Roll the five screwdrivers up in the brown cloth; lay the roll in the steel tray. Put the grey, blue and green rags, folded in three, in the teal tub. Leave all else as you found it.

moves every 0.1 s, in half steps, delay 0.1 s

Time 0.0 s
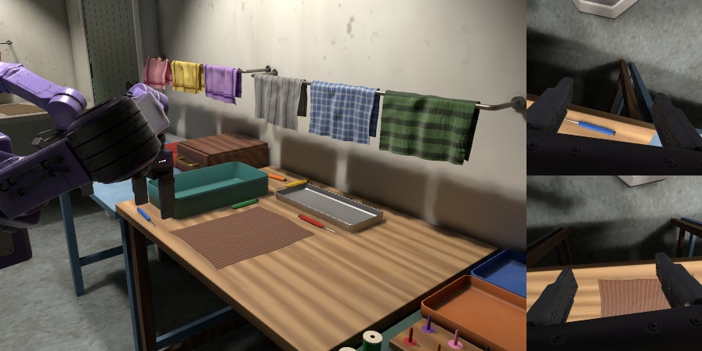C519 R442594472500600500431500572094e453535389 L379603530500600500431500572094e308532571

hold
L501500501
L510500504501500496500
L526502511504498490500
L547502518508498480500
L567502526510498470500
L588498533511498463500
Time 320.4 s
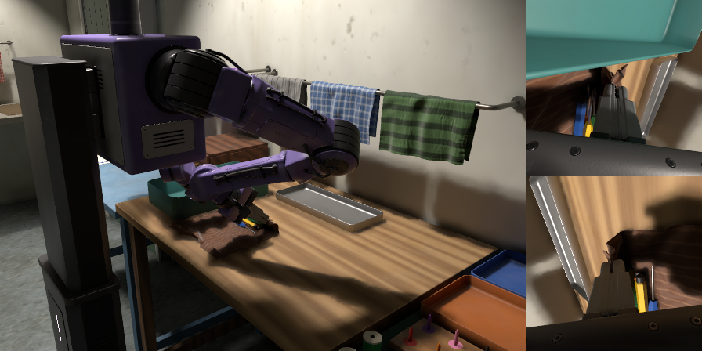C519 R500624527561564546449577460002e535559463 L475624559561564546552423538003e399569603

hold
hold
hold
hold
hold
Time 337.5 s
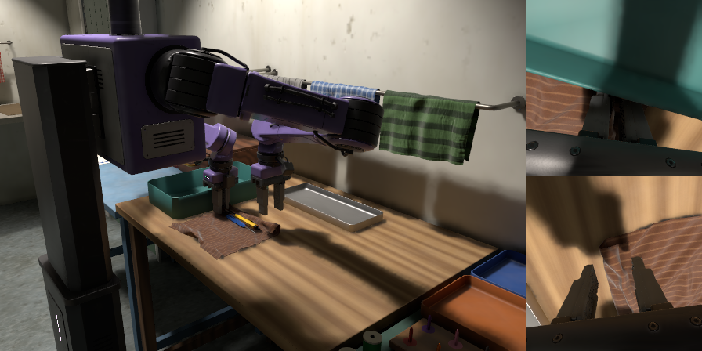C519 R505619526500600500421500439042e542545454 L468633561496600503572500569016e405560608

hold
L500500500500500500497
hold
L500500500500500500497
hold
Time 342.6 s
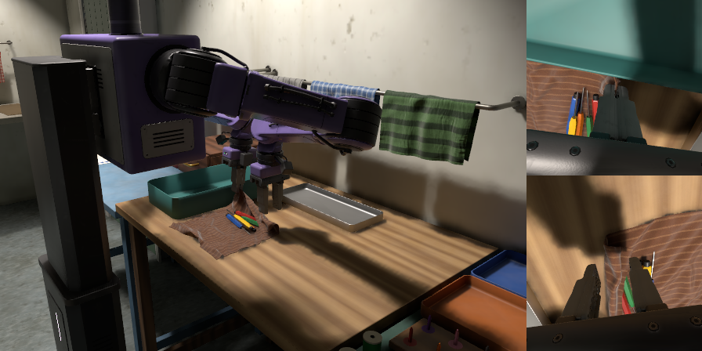C519 R505620528500600500421500439036e542545455 L480621570492599494581510558003e410553610

R507518496 L484498485508496489500
hold
hold
L500500500500500500500
hold
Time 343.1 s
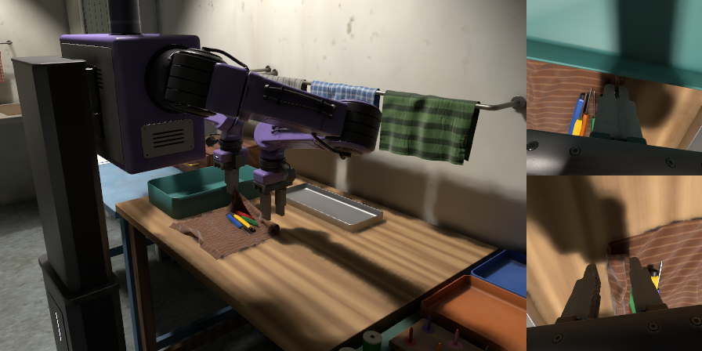C519 R506623527500600500421500439036e541547454 L477621567500600500580500560003e406553611

R500502500
R500510500 L500500500
R497522500
R497530500e493522501
R499532501
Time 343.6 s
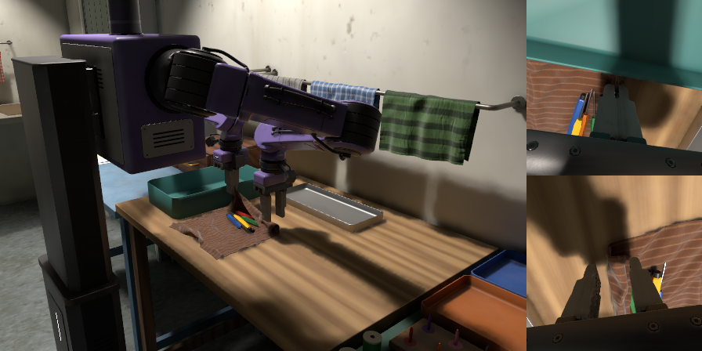C519 R506625527500600500421500439036e541547454 L477621567500600500580500560003e406553611

R500532500
R500530500
R499520499
hold
hold
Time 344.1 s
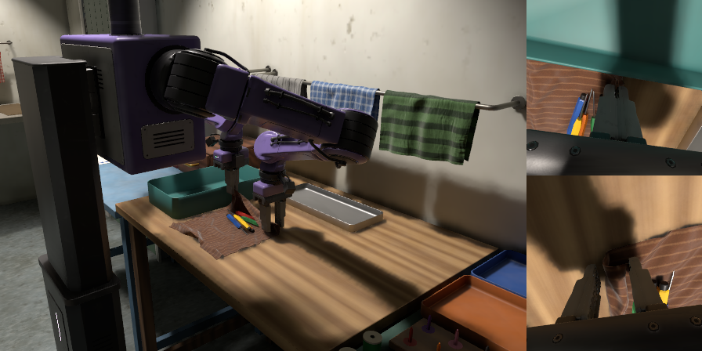C519 R506632527500600500421500439036e540551455 L477621567500600500580500560003e406553611

R500500500500500500497
hold
R501500501500500500497
hold
R500500500500500500497
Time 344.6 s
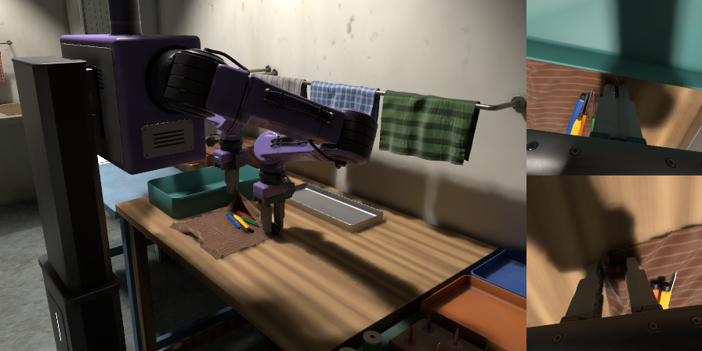C519 R506632527500600500421500439030e540551455 L477621567500600500580500560003e406553611

R500500500
R500500500500500500497
hold
R500500500500500500497
hold
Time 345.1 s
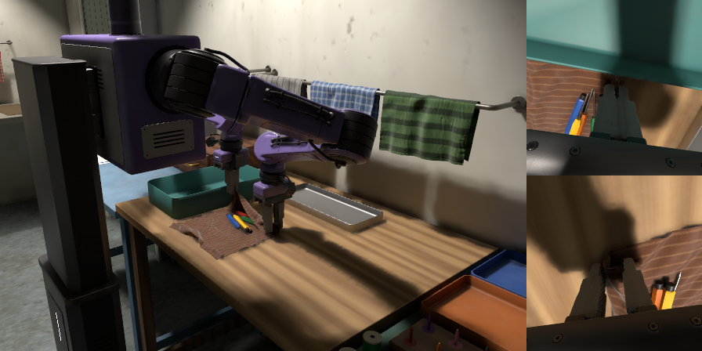C519 R506632527500600500421500439024e540551455 L477621567500600500580500560003e406553611

R500500500500500500497
hold
hold
hold
hold
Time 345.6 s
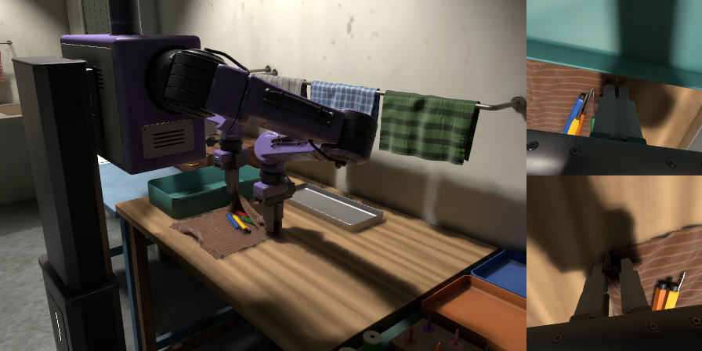C519 R506632528500600500421500439018e540551455 L477621567500600500580500560003e406553611

hold
hold
hold
hold
hold
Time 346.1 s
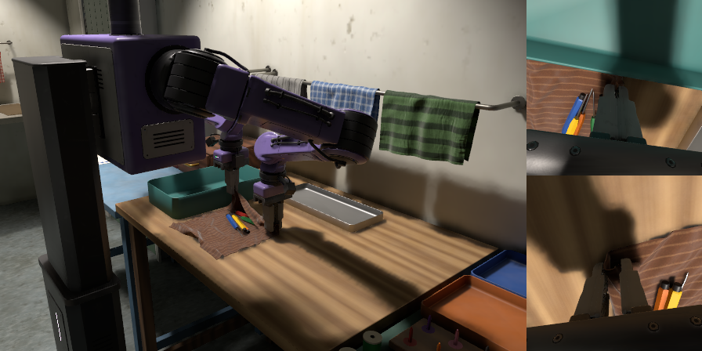C519 R506632528500600500421500439018e540551455 L477621567500600500580500560003e406553611

hold
hold
hold
hold
hold
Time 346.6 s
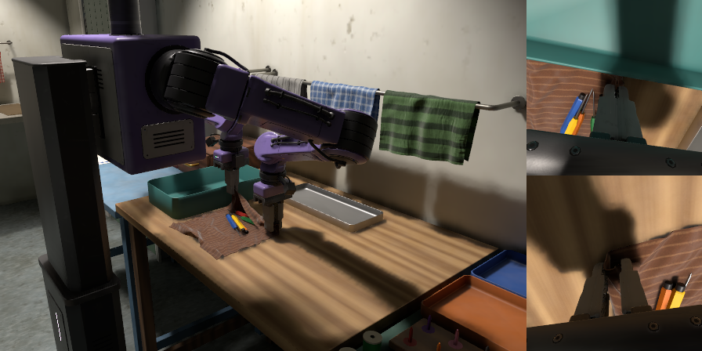C519 R506632528500600500421500439018e540551455 L477621567500600500580500560003e406553611

hold
hold
hold
hold
hold
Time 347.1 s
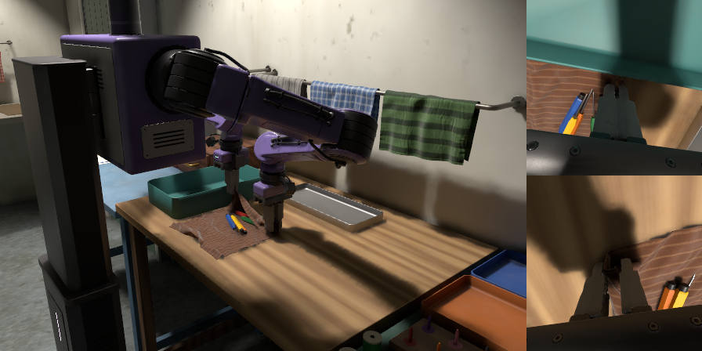C519 R506632528500600500421500439018e540551455 L477621567500600500580500560003e406553611

hold
hold
hold
hold
hold
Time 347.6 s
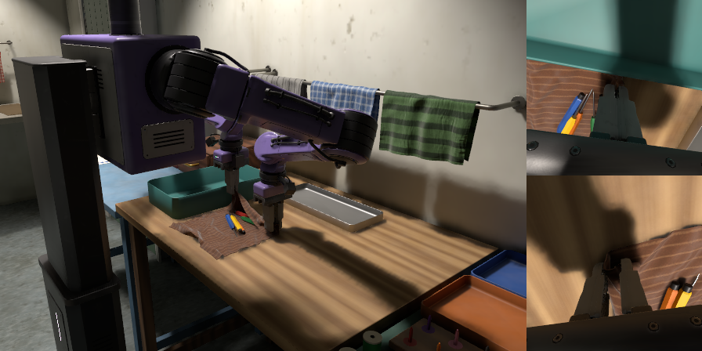C519 R506632528500600500421500439018e540551455 L477621567500600500580500560003e406553611

hold
hold
hold
hold
hold
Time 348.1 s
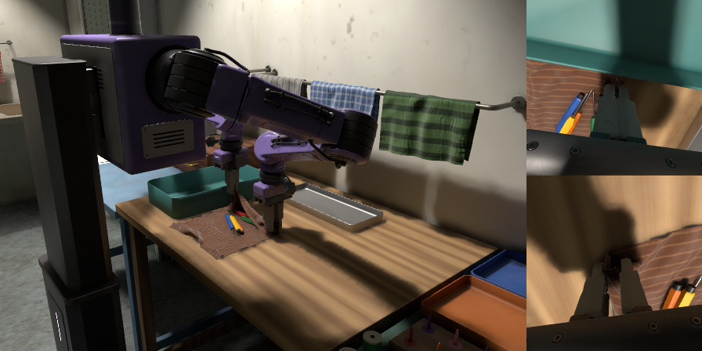C519 R506632528500600500421500439018e540551455 L477621567500600500580500560003e406553611

hold
hold
hold
hold
hold
hold
